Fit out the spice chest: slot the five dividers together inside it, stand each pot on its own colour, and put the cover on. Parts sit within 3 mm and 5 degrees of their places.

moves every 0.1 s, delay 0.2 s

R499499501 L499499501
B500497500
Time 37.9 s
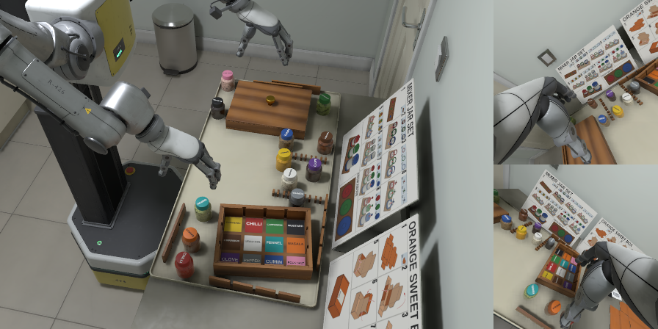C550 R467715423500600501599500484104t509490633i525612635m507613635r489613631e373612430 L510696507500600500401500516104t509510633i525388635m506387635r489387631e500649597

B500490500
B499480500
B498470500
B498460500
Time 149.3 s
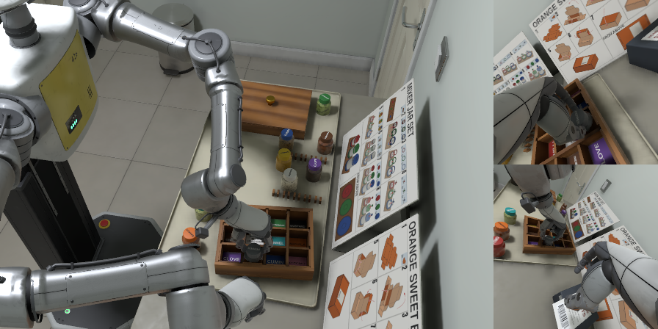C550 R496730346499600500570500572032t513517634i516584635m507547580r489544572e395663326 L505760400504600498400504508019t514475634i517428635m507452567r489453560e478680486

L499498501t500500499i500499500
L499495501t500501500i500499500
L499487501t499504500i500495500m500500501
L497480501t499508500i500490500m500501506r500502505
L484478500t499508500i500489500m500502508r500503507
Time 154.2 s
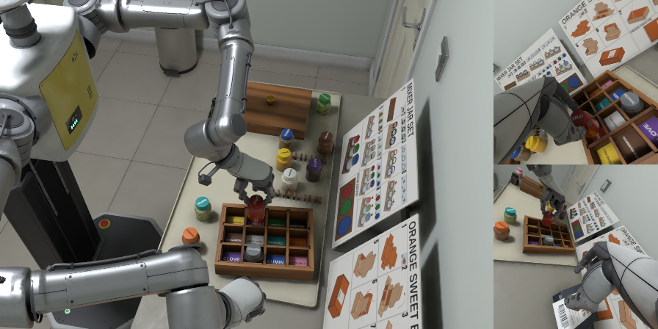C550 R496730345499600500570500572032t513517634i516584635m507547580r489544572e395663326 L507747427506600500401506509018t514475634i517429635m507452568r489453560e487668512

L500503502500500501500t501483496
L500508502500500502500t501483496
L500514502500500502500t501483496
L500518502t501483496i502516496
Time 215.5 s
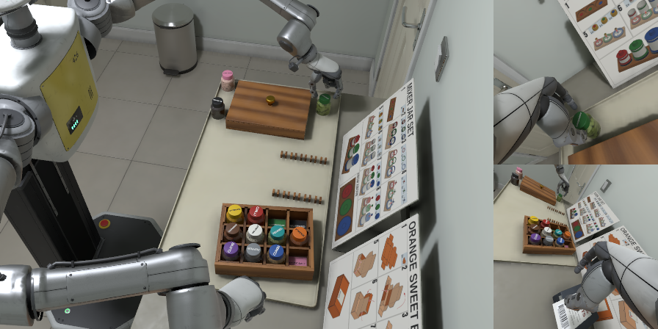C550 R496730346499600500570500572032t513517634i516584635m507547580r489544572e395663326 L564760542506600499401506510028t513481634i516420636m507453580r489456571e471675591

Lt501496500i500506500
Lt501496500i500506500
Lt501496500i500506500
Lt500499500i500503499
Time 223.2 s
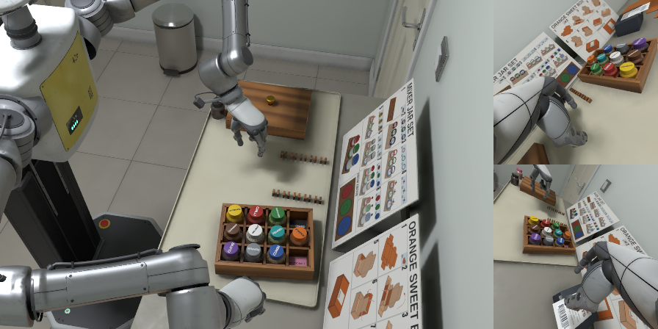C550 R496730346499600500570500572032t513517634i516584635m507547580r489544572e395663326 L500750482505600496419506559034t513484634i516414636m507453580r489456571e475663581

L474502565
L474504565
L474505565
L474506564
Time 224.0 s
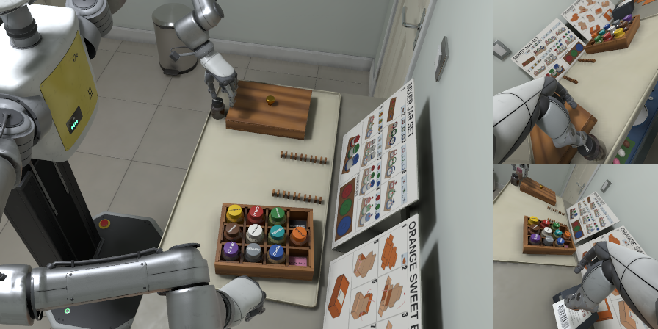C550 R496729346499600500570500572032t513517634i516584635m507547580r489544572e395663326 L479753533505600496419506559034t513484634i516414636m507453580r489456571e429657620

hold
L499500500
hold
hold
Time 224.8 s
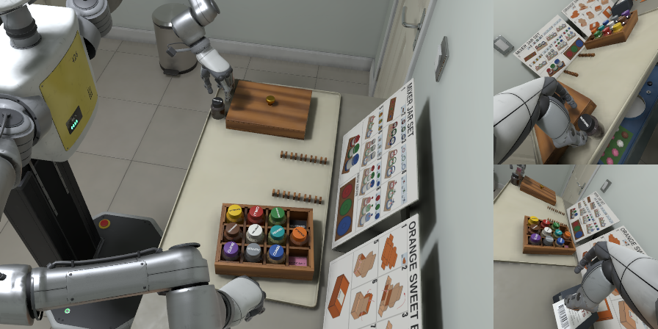C550 R496730346499600500570500572032t513517634i516584635m507547580r489544572e395663326 L478755537505600497419506559034t513484634i516414636m507453580r489456571e427657621

hold
hold
L497506500t500499500i500503500
L496513500t501496500i500506500
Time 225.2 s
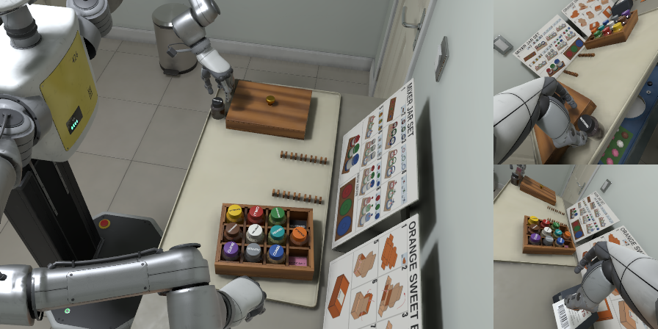C550 R496730346499600500570500572032t513517634i516584635m507547580r489544572e395663326 L478755537505600497419506559034t513484634i516414636m507453580r489456571e427658620

L496515500i500506500
L498513500t501496500i500507499
L499508500t501496500i500508499
L499503500
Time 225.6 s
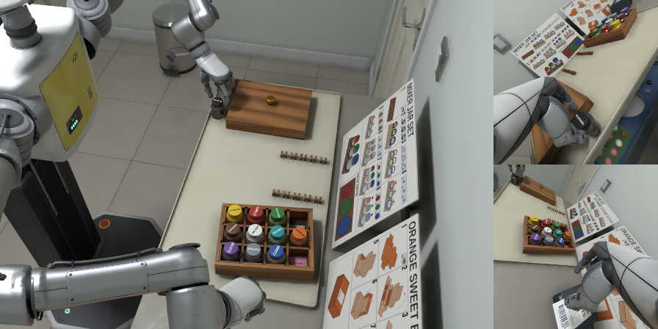C550 R496730346499600500570500572032t513517634i516584635m507547580r489544572e395663326 L477760537505600496419506559028t513481634i516420636m507453580r489456571e431660620

L499500500500500500500t501496500i500505500
Lt501496500i500504500
Lt501496500i500504500
Lt500496499i500503499
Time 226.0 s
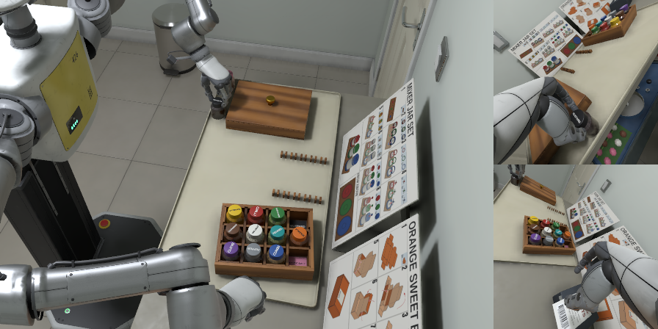C550 R496730346499600500570500572032t513517634i516584635m507547580r489544572e395663326 L477762537505600496419506558021t514477634i516427635m507453580r489456571e431661620

Lt500490498i501509498m500500498r500500497
Lt501484496i502515495m500500496
L499497500t501483496i502516495r500500497e502496499
L499492500t501482496i502517495m500500497r500500497
L499478499t501482496m500500497r500500497
L501465496t501482496m500500497r500500497
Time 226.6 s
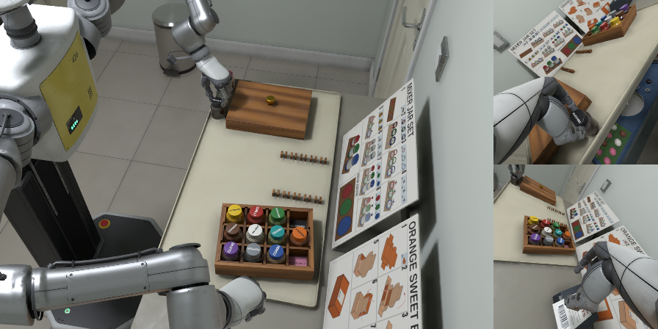C550 R496730346499600500570500572032t513517634i516584635m507547580r489544572e395663326 L477761537505600496419506559018t514475634i516429635m507453576r489456568e431659620

L510462479t501482496m500500497r500500497
L519467461t501482496m500500497r500499497
L527476449t501482496m500500497r500499497e557494469
L529483444t501482496m500500497e562494462
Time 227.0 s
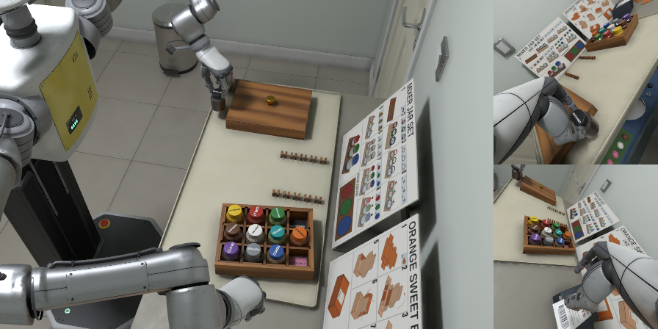C550 R496729346499600500570500572032t513517634i516584635m507547580r489544572e395663326 L480748531505600497419506559018t514475634i516429635m507453572r489456564e434655617

L528486443t501482496m500499497r500499498e560497456
L527488444t501482496e555499452
L527490444t501482496r499499499e550500450
L527492444t501483496r499499499e545501448
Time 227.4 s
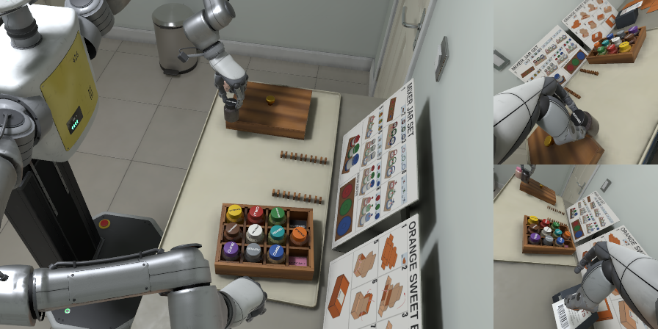C550 R497730346499600500570501572032t513517634i516584635m507547580r489544572e395663326 L492741508504600497419505559018t514475634i516429635m507452569r489455561e458653600

L528493444t501483496e539502447
L529494444t501483496e534503447
L529496444t501482496e530505446
L529496444t501482496
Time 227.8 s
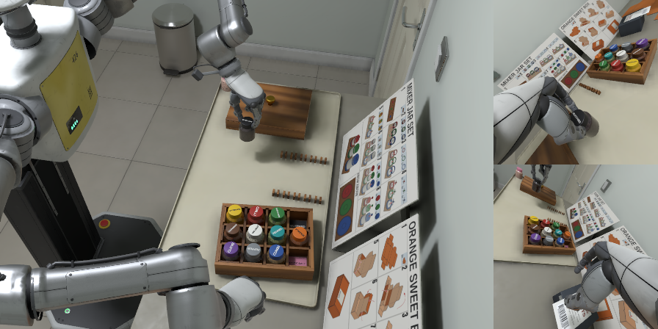C550 R496730346499600500570501572032t513517634i516584635m507547580r489544572e395663326 L504738484504600497419505559018t514475634i516429635m507452568r488454560e475654577

L529498444t501483496
L529499444t500483496
L529502445t500483496
L530503446t500483496
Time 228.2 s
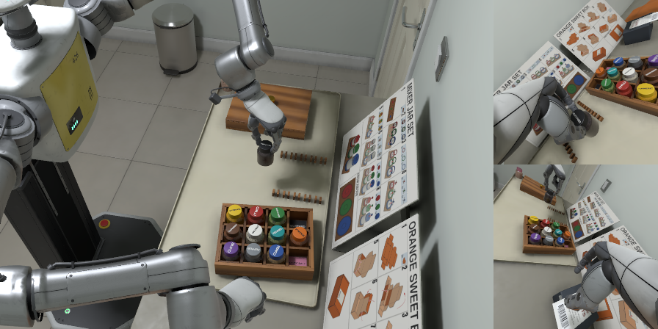C550 R496730346499600500570500572032t513517634i516584635m507547580r489544572e395663326 L517737460504600497419505559018t514475634i516429635m507452568r488454560e485656554

L530507446t500483496
L528511448t500482496
L522518459t500483495i503517495
L516521473t500483495
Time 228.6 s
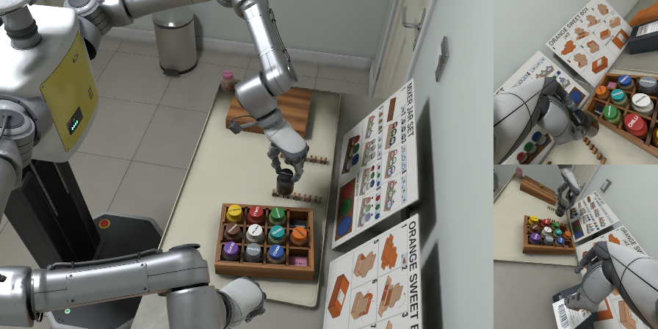C550 R496730346499600500570500572032t513517634i516584635m507547580r489544572e395663326 L529740436503600497419504559018t514475634i516429635m507452568r488454560e489664531

L509516488t500483496
L504508498t500483496
Lt500483496
Lt500482496
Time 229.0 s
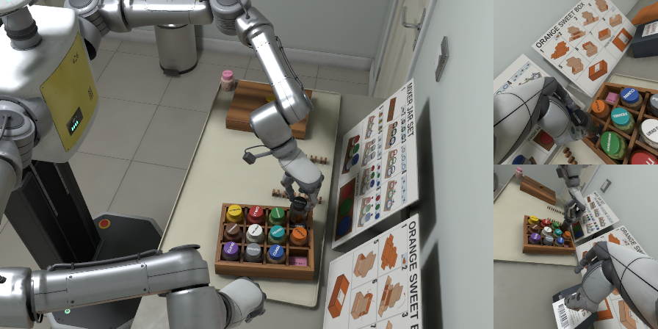C550 R496730346499600500570500572032t513517634i516584635m507547580r489544572e395663326 L534747425504600497419505559018t514475634i517429635m507452568r488454560e489671522

Lt500482496
Lt500482496
Lt500483496
Lt500483496
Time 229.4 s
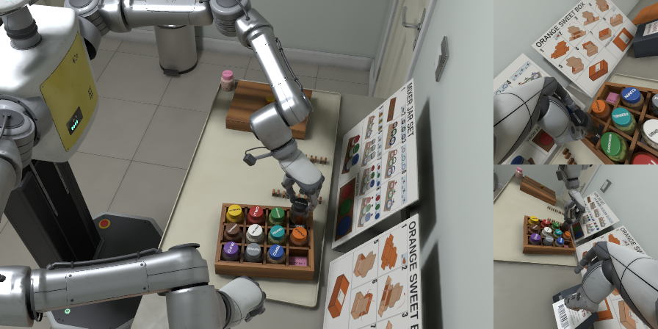C550 R496730346499600500570500572032t513517634i516584635m507547580r489544572e395663326 L535747425505600497419506559018t514475634i517429635m507452568r488454560e489671522

L499499503t500483496
L499498504t500482496
Lt500482496
Lt500482496
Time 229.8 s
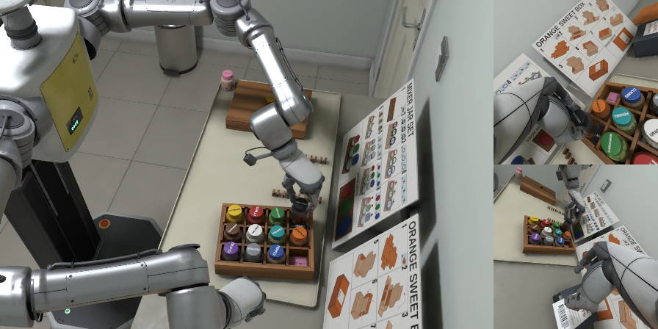C550 R496730346499600500570500572032t513517634i516584635m507547580r489544572e395663326 L535747426505600497419506559018t514475634i517429635m507452568r488454560e489671523

Lt500483496
Lt500483496
L499501501t500482496
L499505501500500501500t500482496
L499511501500500502500t500482496
L499516501t500483496
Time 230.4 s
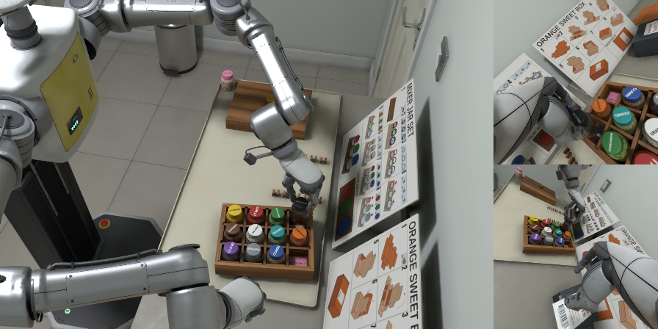C550 R496730346499600500570500572032t513517634i516584635m507547580r489544572e395663326 L535748426505600497419506559018t514475634i517429635m507452568r488454560e489671523

L499519501t500483496
L499520501t500482496
L499517502t500482496
L498511502t500482496
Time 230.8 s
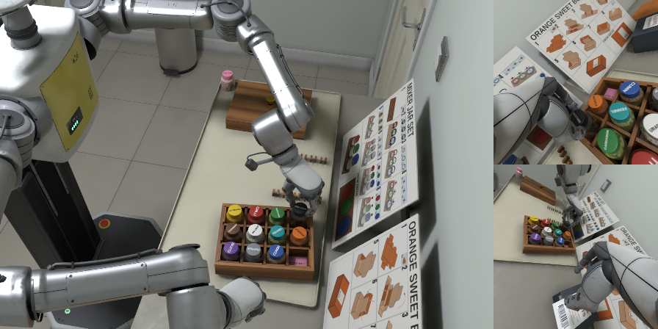C550 R496730346499600500570500572032t513517634i516584635m507547580r489544572e395663326 L535755425503600497419504559018t514475634i517429635m507452568r488454560e490676521

L499504501t500482496
L498501501t500483495
Lt500482495
Lt500482496
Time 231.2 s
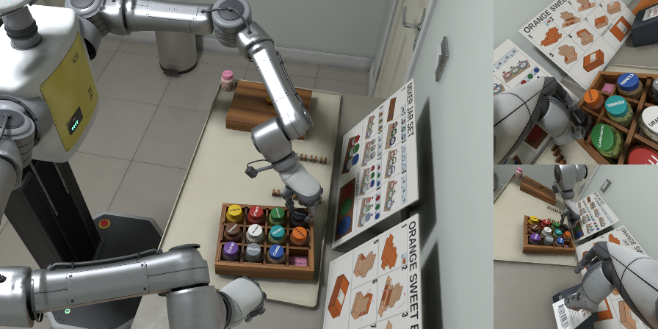C550 R496730346499600500570500572032t513517634i516584635m507547580r489544572e395663326 L535759426503600497419504559018t514475634i517429635m507452568r488454560e490678521

Lt500483496
L499499501t500491498i501509498
L499500501t500500499i500500501
Lt500501500i500499500
hold
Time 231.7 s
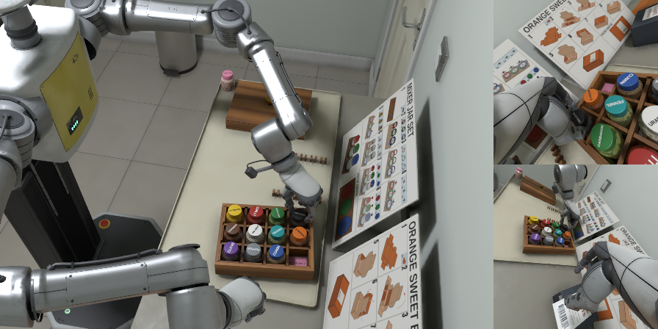C550 R496730346499600500570500572032t513517634i516584635m507547580r489544572e395663326 L535760425503600497419504559019t514475634i516429635m507452568r488454560e490679521

L499499502t500501500i500499499
L499498502
L499492502t499504500i500495500m500500501r500500501
L499483501t499507500i500490500m500501506r500502505
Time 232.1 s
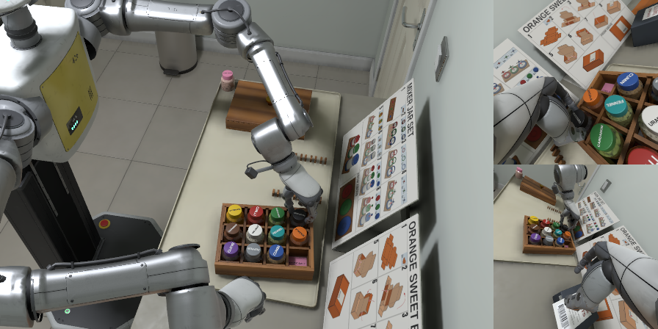C550 R496730346499600500570500572032t513517634i516584635m507547580r489544572e395663326 L535760426503600497419504559022t514477634i516427635m507452568r488454560e490679521

L496479510500499500500t499507500i500489500r501503507
L490482525500498500500t499504500m500500506r501503507
L485488542500496500500m499500506r501501506
L481493554500494500500m499501506r500500504
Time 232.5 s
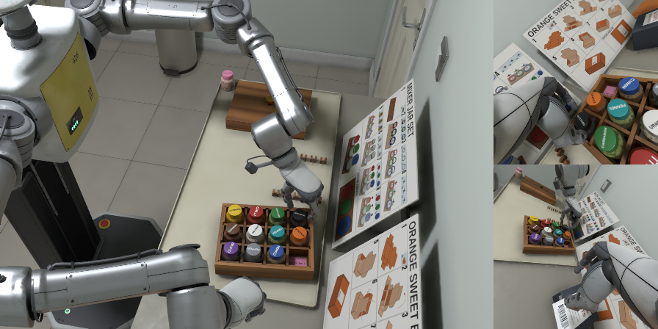C550 R496730345499600500570500572032t513517634i516584635m507547580r489544572e395663326 L534754428503600497419505558033t513484634i516416635m507453573r489456566e490673526

L479495561500494500500
L478497564501494500500m500500502e493483550
L478499564501494501500r500500501
L478499563501493501500
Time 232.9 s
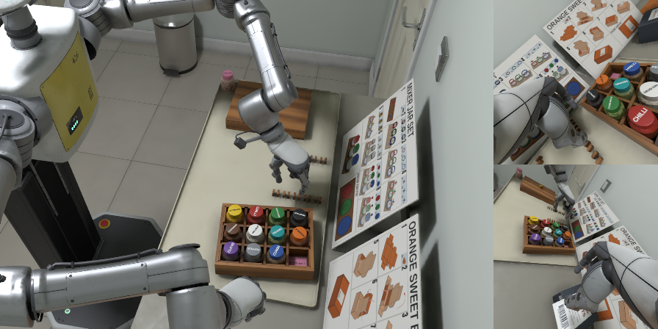C550 R496730346499600500570500572032t513517634i516584635m507547580r489544572e395663326 L527751450505600496414506551034t513485634i516415635m506453580r489457571e488665547

L478500563501493501500
L477501563501494501500
L477501564501494501500
L478501564501493501500
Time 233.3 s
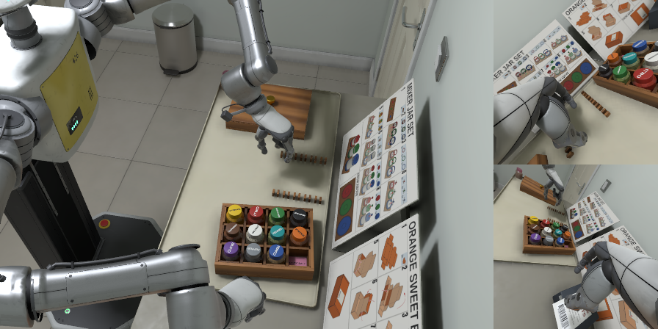C550 R496730346499600500570500572032t513517634i516584635m507547580r489544572e395663326 L518751476505600497410506543034t513485634i516415635m506453580r489457571e481661569

L478501563501493501500e471494548
L478502563501494500500e467494547
L478502563500494500500e462495546
L478502563500493501500
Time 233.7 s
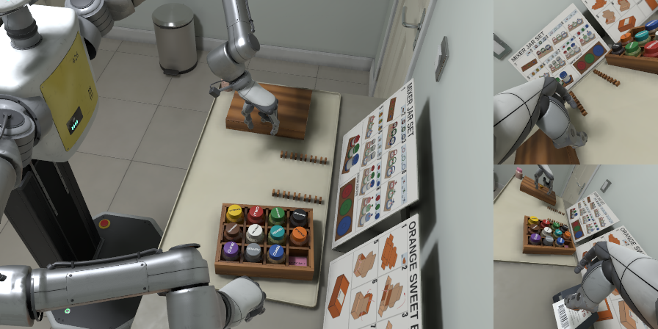C550 R496730346499600500570500572032t513517634i516584635m507547580r489544572e395663326 L509751502505600497406505535034t513485634i516415635m506453580r489457571e469659590

L478502563501493501500
L478502563501494500500
L478503563500494500500
L478503562500493500500
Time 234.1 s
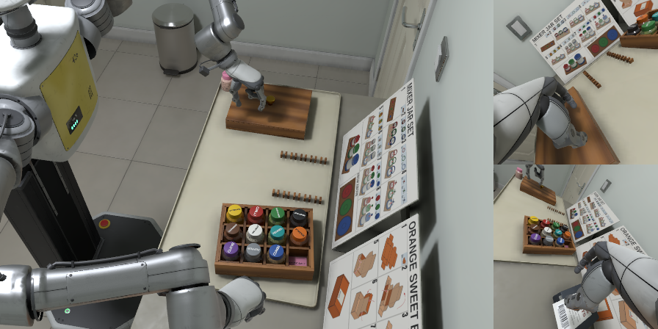C550 R496730346499600500570500572032t513517634i516584635m507547580r489544572e395663326 L500752528505600498404506526034t513485634i516415635m506453580r489457571e448657610

L479503562501493500500
L479503562501494501500
L480504557500494501500
L483504548500495500500
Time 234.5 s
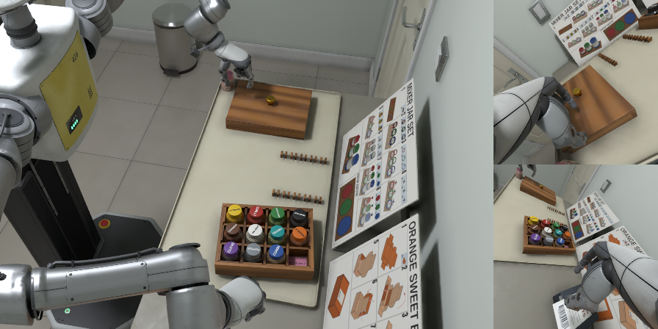C550 R496730346499600500570500572032t513517634i516584635m507547580r489544572e395663326 L491753554506600499402506517034t513485634i516415635m506453580r489457571e422656622

L488504533500496500500
L494502517
L498501505
L499500501
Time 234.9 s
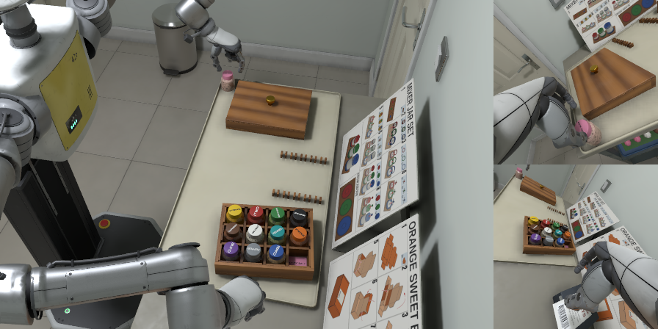C550 R496730346499600500570500572032t513517634i516584635m507547580r489544572e395663326 L485755571506600499401506510034t513485634i516415635m506453580r489457571e407654625

hold
hold
hold
hold
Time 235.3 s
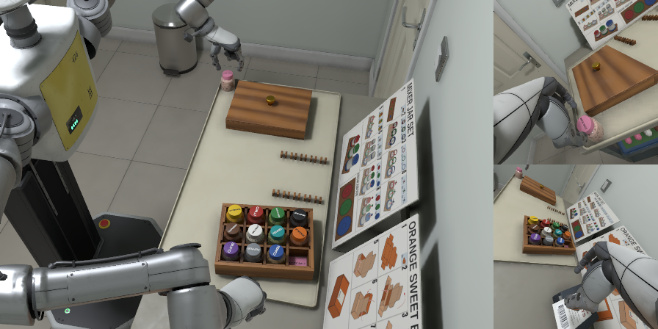C550 R496730346499600500570500572032t513517634i516584635m507547580r489544572e395663326 L485755572505600499401506510034t513485634i516415635m506453580r489457571e407654625

L499500499
L499500498
hold
hold
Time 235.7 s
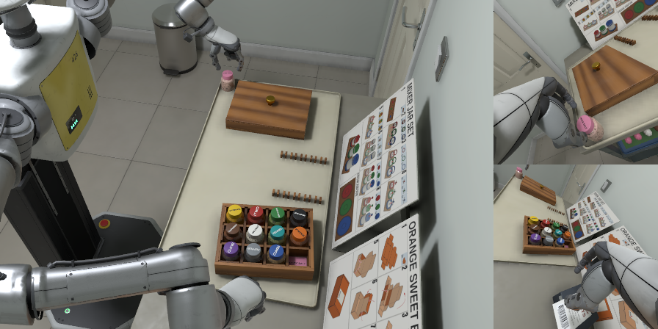C550 R496730346499600500570500572032t513517634i516584635m507547580r489544572e395663326 L485755571505600499401506510034t513485634i516415635m506453580r489457571e408655625

hold
L497506501t500498500i500503500
L496512502t501496500i500504500
L496515502i500505500
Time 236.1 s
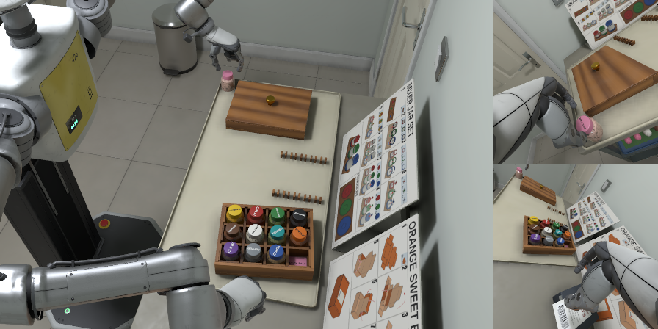C550 R496730346499600500570500572032t513517634i516584635m507547580r489544572e395663326 L485756571506600499401506510034t513484634i516415635m506453580r489457571e408655625

L498512501501500499500i500504500
L499507500t501497500i500504500
Li500504500
L499500500t501497500i500504500
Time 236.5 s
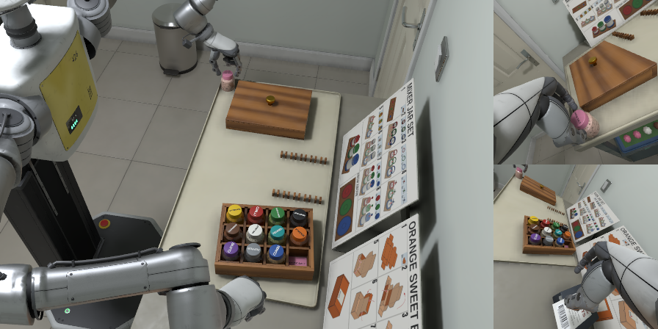C550 R496730346499600500570501572032t513517634i516584635m507547580r489544572e395663326 L484761572506600500401506510027t514480634i517420635m507453580r489457571e412656624

Lt501497500
Lt501496500i500504500
hold
Lt501496500i500503500
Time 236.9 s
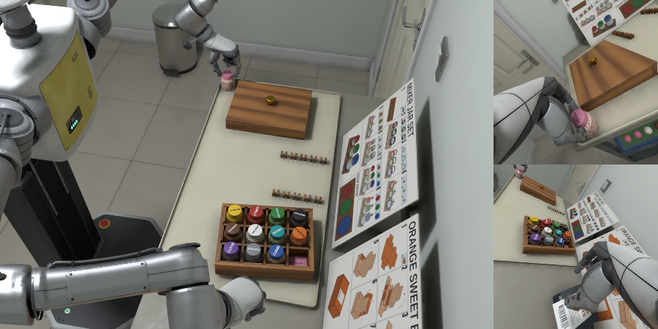C550 R496730346499600500570500572032t513517634i516584635m507547580r489544572e395663326 L484762572506600500401506510022t514477634i517424635m507453580r489457571e412656624

Li499504500
L499497500t500501500i500499500
L499492500t500495499i500506499m500500499r500500499
L499477500t501488497i502512497m500500496r500500497
L500464496t501483496i502516496
